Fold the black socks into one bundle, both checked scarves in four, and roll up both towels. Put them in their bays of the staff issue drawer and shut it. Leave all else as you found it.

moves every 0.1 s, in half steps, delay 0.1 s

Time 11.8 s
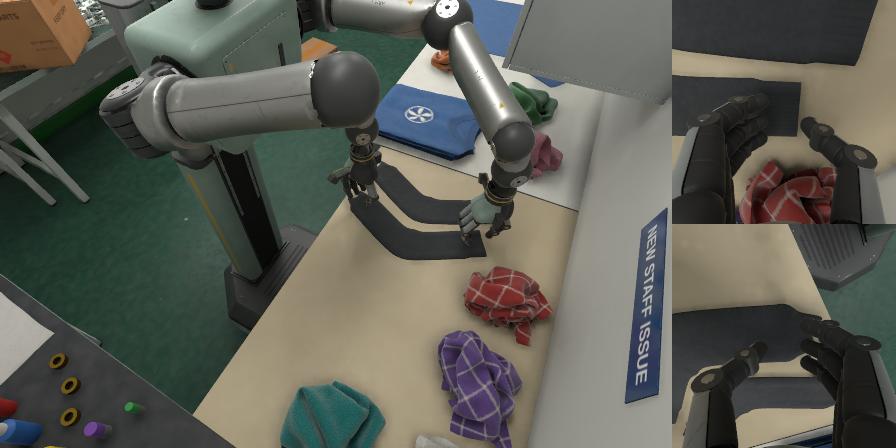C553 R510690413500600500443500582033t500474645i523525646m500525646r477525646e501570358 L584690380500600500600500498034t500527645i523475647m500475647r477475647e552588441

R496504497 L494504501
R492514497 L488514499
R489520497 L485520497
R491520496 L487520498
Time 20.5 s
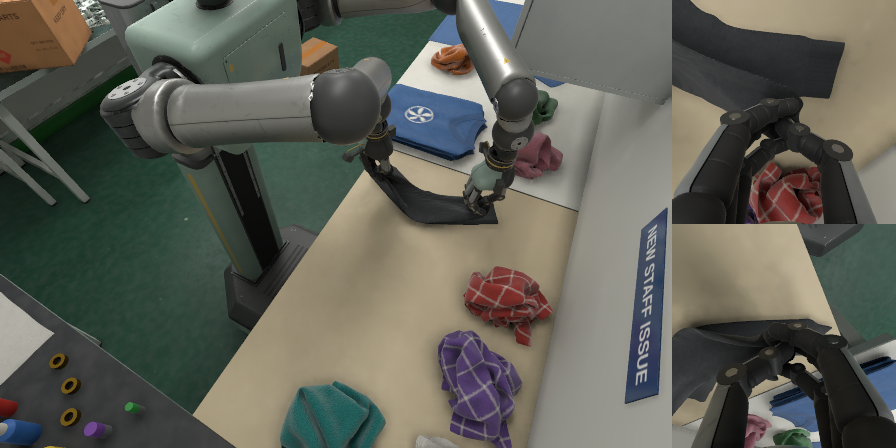C553 R521680429508599515442492581000t500501641i523495641m500515649r477494641e501573354 L585679395500600500600500498000t500500640i523505642m500486648r477504642e557579459

R508518519505500497500 L508518519
R507518517504500498500 L508516516
R507518517504500498500 L508516516
R504518516504500495500 L507518517
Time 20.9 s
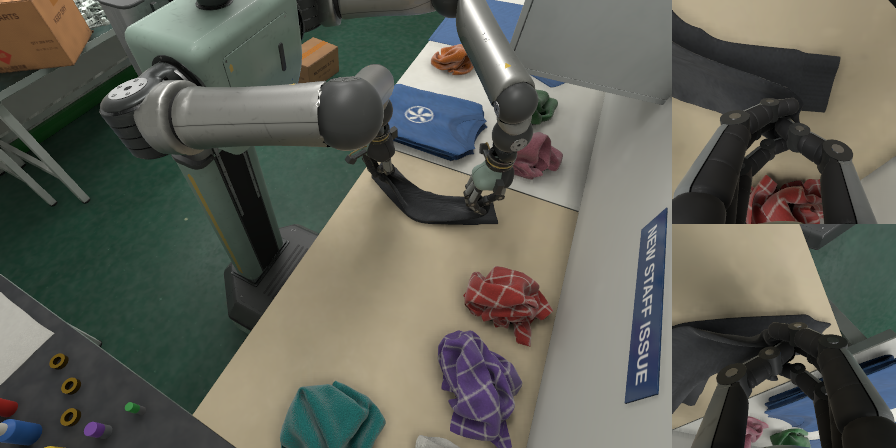C553 R523684433509598518442491581000t500501641i523495641m500515649r477494641e502578356 L587684399500600500600500498000t500500640i523505642m500486648r477504642e558581461

R503518514504500495500 L506518515
R503518514 L506518515
R503518514504502498500 L507516512
R502518512504500498500 L507516512
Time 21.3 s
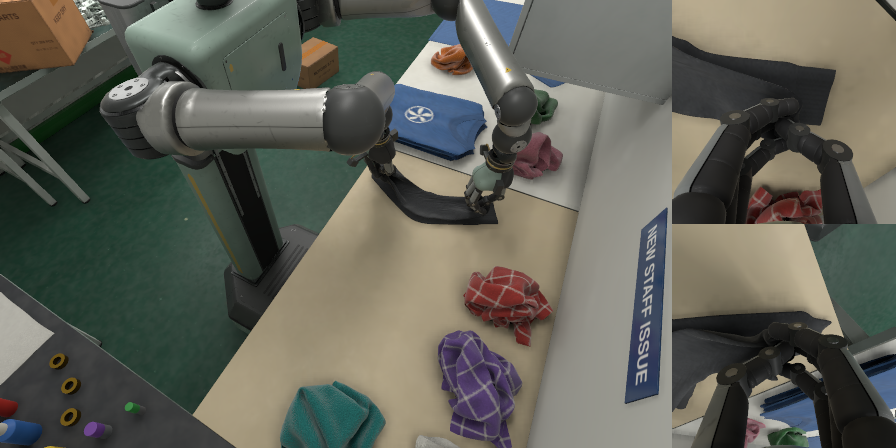C553 R525689437511597521442490581000t500501641i523495641m500515649r477494641e503582358 L589688403500600500600500498000t500500640i523505642m500486648r477504641e559584463

R502518512504500498500 L507518512
R501518511504500498500 L507518510
R499518512504500498500e502510508 L506516508
R497516508e502510508 L504514507
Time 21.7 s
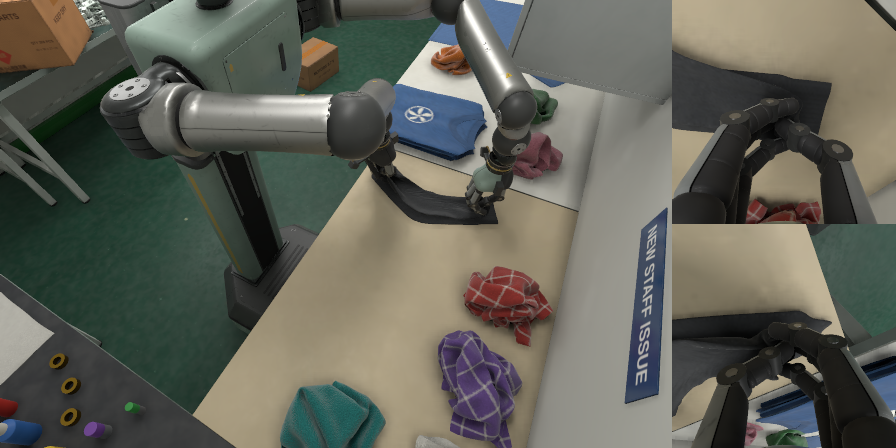C553 R526693440513596523442488580000t500501641i523495641m500515649r477494641e504586359 L592693405500600500600500498000t500500640i523505642m500486648r477504641e559586464

hold
R498500501 L498500501r500501500
hold
hold
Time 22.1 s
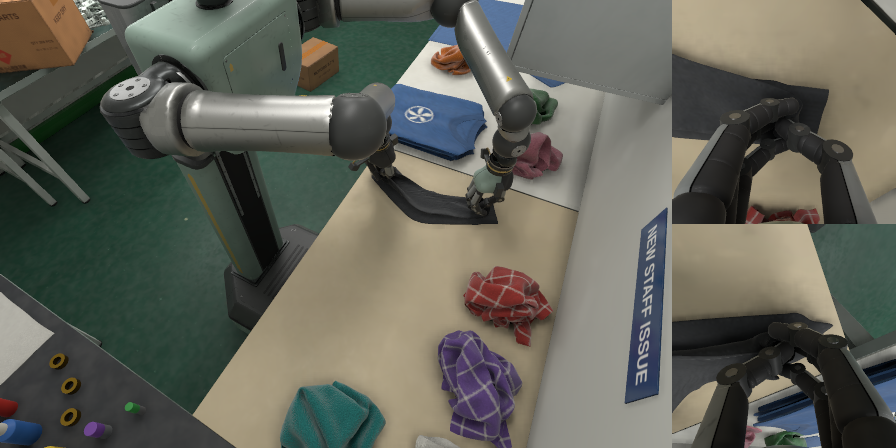C553 R526695441513596524442488580000t500501641i523495641m500515649r477494641e504587361 L593695406500600500600500498000t500500640i523505642m500486648r477504642e559587464

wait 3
R497500499
Rt500505496i500507502m500485494r500507502 Lt500495497i500494502m500514495r500494502
Rt500486502i500521505m500500497r500517504 Lt500513502i500480504m500499497r500480504
R497498499t500476504i500527505m500511498r500530505 Lt500524504i500473504m500488498r500474504
Rt500473504m500514498r500524503 Lt500527505i500479503m500485499
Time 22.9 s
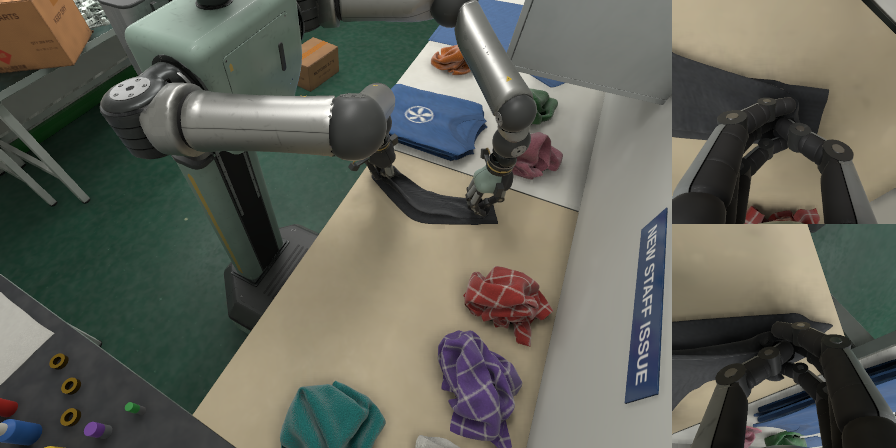C553 R526695441513596524442488580000t500499640i523501643m500515648r477500643e504587361 L593695406500600500600500498000t500502640i523499644m500486648r477498644e559587464

Rt500476503i500517502r500518502 Lt500523503i500483501m500487500r500483501
Rt500486502r500510501 Lt500513501m500494500r500490501
Rm500502500 Lt500506500i500494500
Rt500498500i500503500
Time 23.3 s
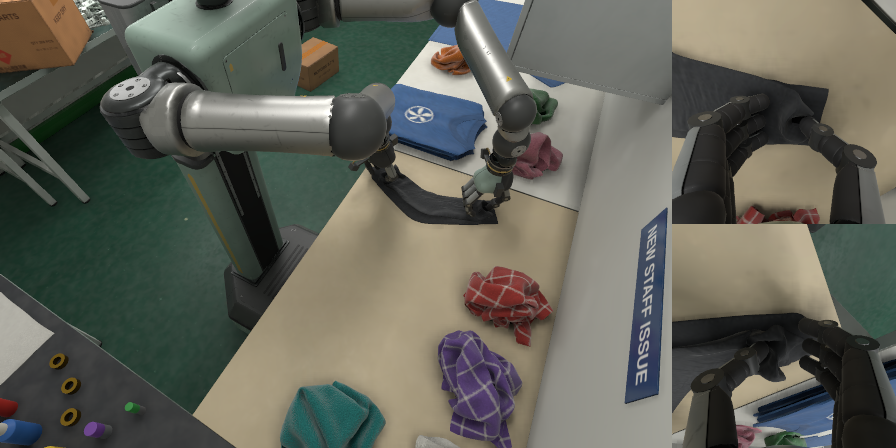C553 R526695441513596524442488580037t500473645i523525647m500528646r477525647e504587361 L593695406500600500600500498038t500528645i523475646m500472646r477475646e559587464

hold
hold
L500498500
hold
R496498500
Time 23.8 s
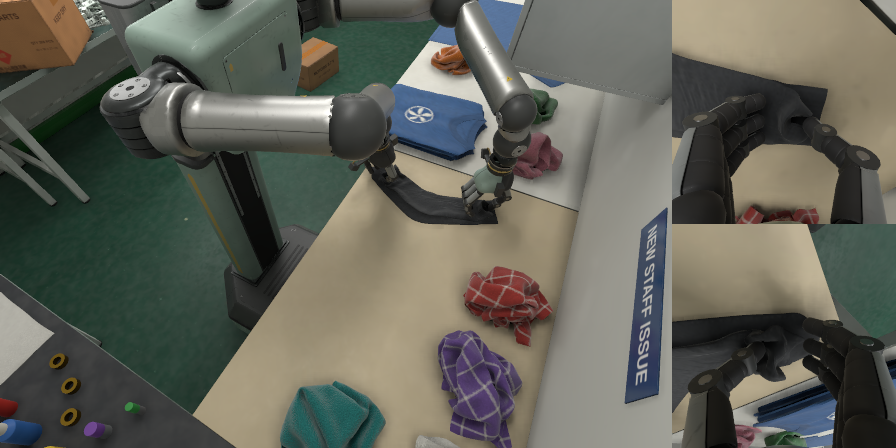C553 R526695441513596524442488580039t500471645i523528647m500528646r477527647e504587361 L593695406500600500600500498040t500530645i523473646m500472646r477473647e559587464

L497498499
R496498502 L499498498
R496498502
L500496500
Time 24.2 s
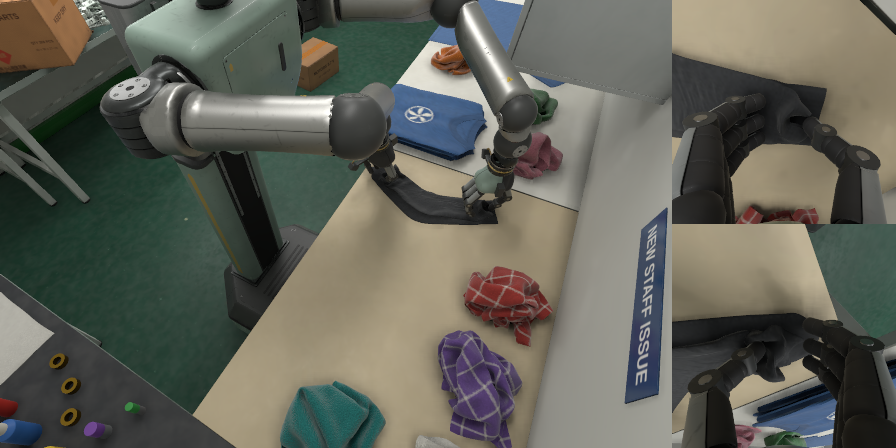C553 R526695441513596524442488580039t500471645i523528647m500528646r477527647e504587361 L593695406500600500600500498040t500530645i523473646m500472646r477473647e559588463

R496498500 L500496500
L500496500
R496498500t500498500i500501500m500501500r500502500 L500498500t500501500i500498500m500499500r500498500
R495496503t500495500i500505500m500505500r500505500 L502498499t500505500i500495500m500495500r500495500
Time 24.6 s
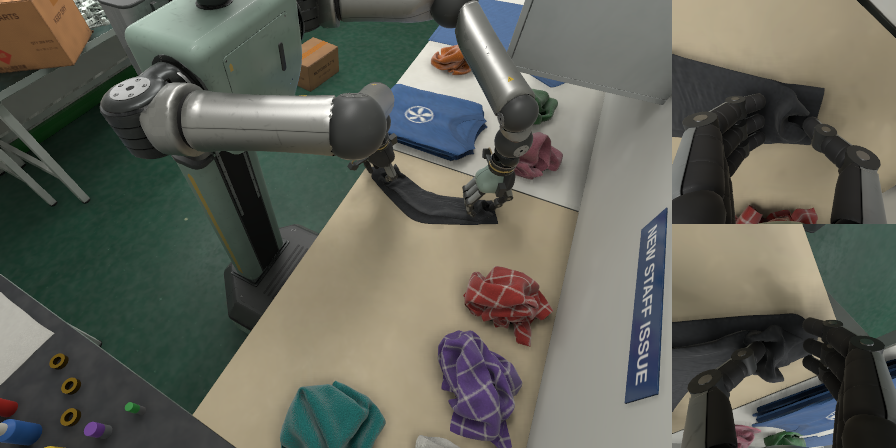C553 R525695442513596524442488580040t500471645i523528647m500528646r477527647e504587361 L594695406500600500600500498040t500530645i523473646m500472646r477473647e559588463

R495496503t500495500r500505500 L502496499i500495500r500495500
R495496503r500504500 L500494500
R495494503 L502494499
R494494501 L502494499
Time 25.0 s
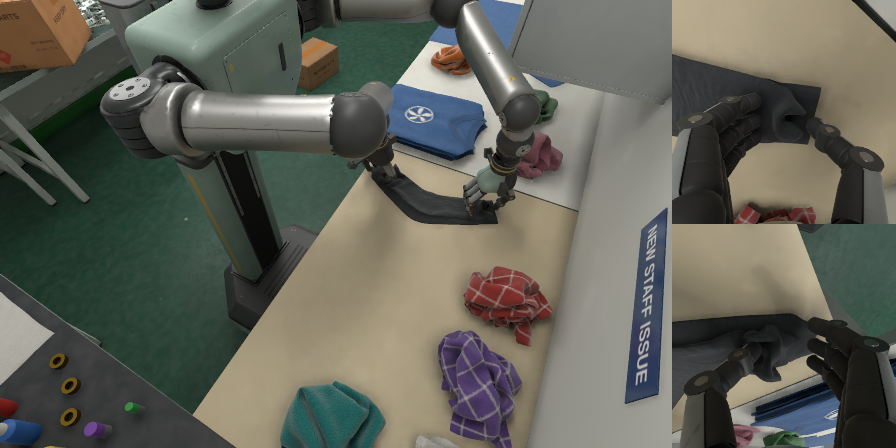C553 R525694442513596524442488580048t500466645i523532647m500532646r477532647e504587361 L595694406500600500600500498048t500534645i523468646m500468646r477468647e559587463

R494492501 L502492499
R496488500 L500488500
R496482500 L501482502
R495476498 L501474502
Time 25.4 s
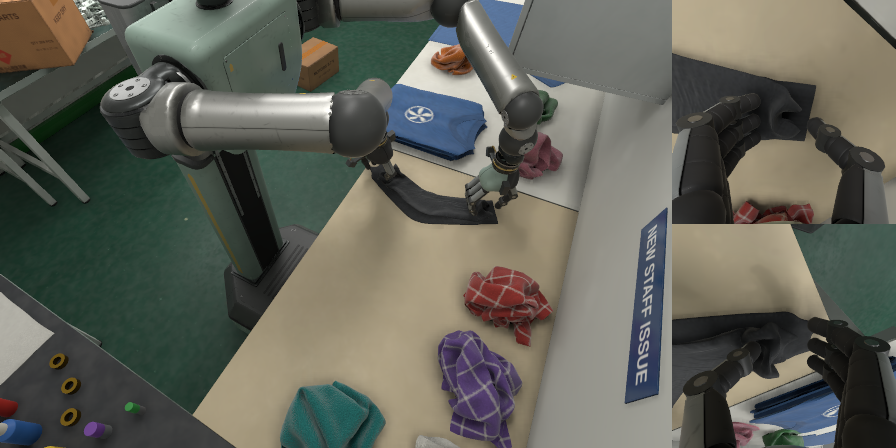C553 R524693442513596524442488580049t500466645i523533647m500533646r477533647e504586361 L595692406500600500600500498049t500534645i523468646m500467646r477468647e559587463

R495468498 L500468500
R495462496 L499462498
R494460497 L499460498
R496474497 L500472500
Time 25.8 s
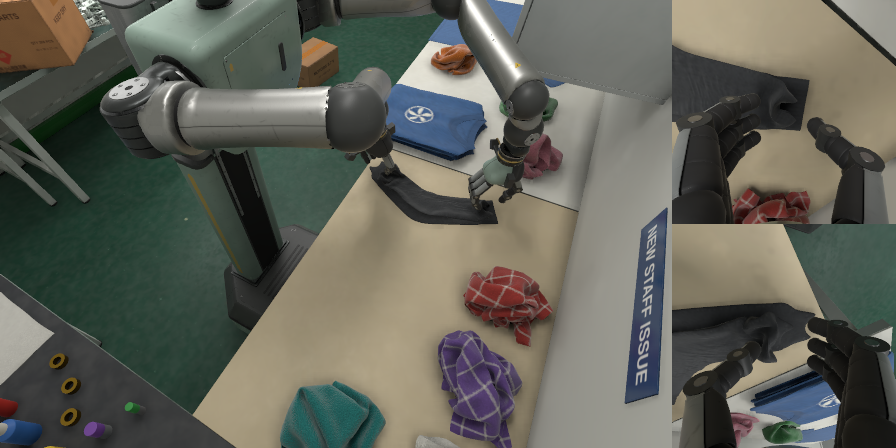C553 R523686442513596524442488580049t500466645i523533647m500533646r477533647e503582360 L596686406500600500600500498049t500534645i523468646m500467646r477468647e559583464

hold
R497498499
R497498499
hold
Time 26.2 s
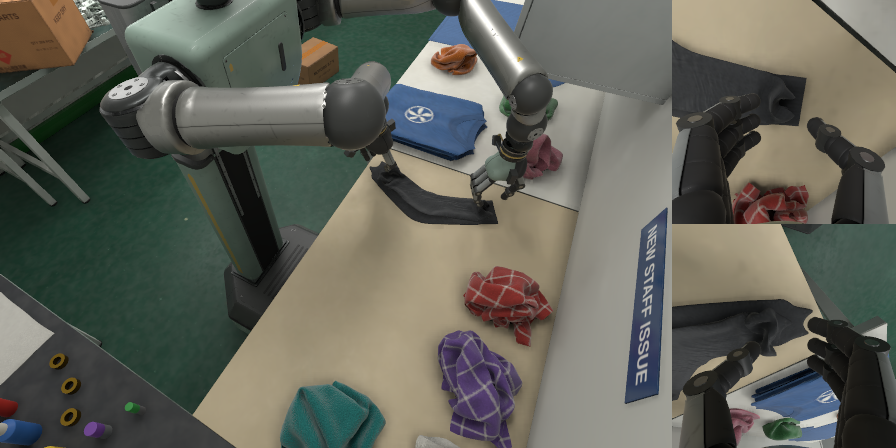C553 R523684442513596524442488580049t500466645i523533647m500533646r477533647e503580359 L597683406500600500600500498049t500534645i523468646m500467646r477468647e559582464

hold
hold
L496496497
hold
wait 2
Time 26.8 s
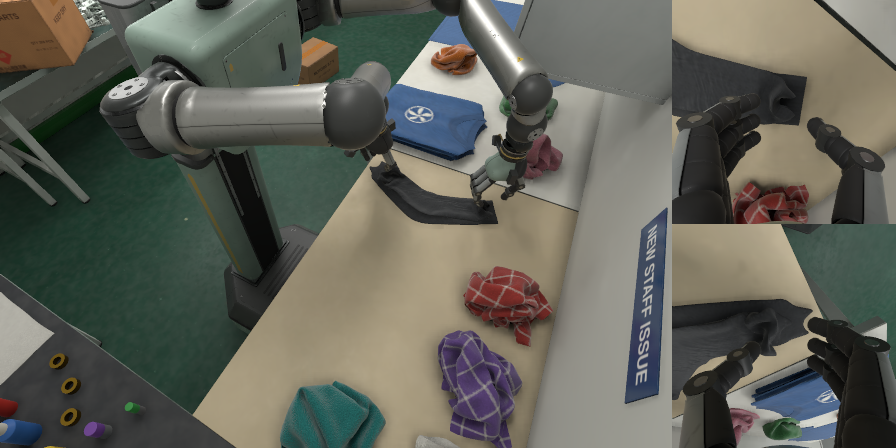C553 R523684442513596524442488580049t500466645i523533647m500533646r477533647e503580359 L596683406500600500600500498049t500534645i523468646m500467646r477468647e559581464

Rt500498501i500503500m500502501r500503500
Rt500489503i500519502m500511502r500519502
Rt500474504i500537499m500525503r500537499
Rt500463500i500553491m500533500r500553491
Rt500468498i500547484m500531498r500547484
Rt500480496i500530486m500519497r500530486
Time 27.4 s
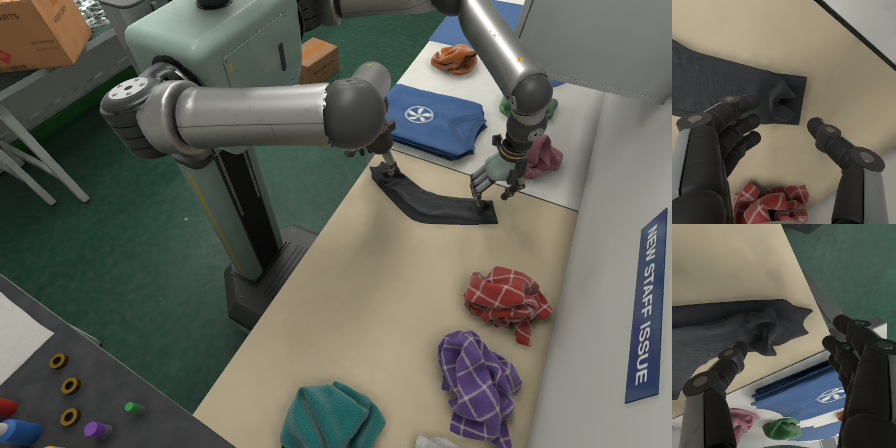C553 R523684442513596524442488580092t500445649i523567647m500555650r477567647e503580359 L596683406500600500600500498049t500534645i523468646m500467646r477468647e559581464

Rt500490497i500514491r500514491
Ri500508494r500508494
Ri500507495r500507495
Lt500502501i500497501m500498501r500497501
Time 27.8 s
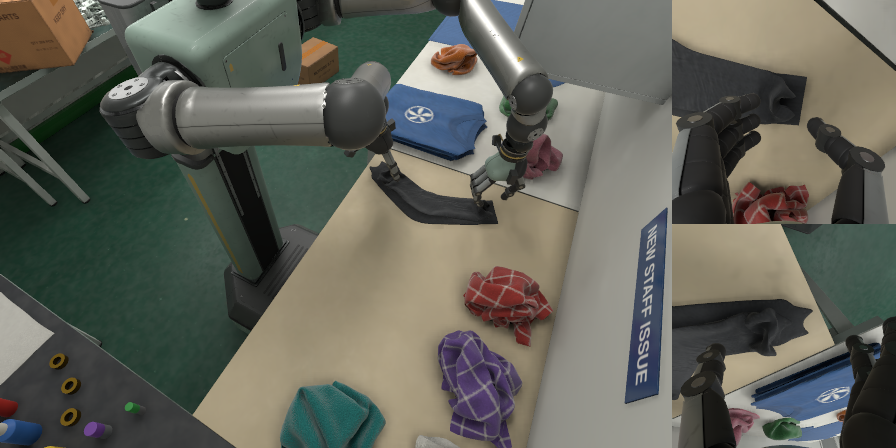C553 R523684442513596524442488580126t500426646i523598633m500573647r477598633e503580359 L596683406500600500600500498049t500534645i523468646m500467646r477468647e559581464

Lt500511503i500485502m500489502r500480502
Lt500526504i500456498m500475503r500463499
Lt500537500i500442488m500466500r500448491
Lt500532497m500471498r500454485
